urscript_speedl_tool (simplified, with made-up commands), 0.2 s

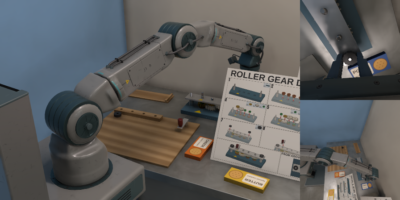R 328 691 1342, 0 100 0, 77 0 63, 28. Base. Camera 765, -2 44 90, 100 5 0

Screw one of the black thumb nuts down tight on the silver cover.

speedl(in_tool([0.001, 0.002, 0.000, -0.04, -0.01, 2.05]), a=5)
rq_move(215)
set_base([0.000, 0.000, 0.00])
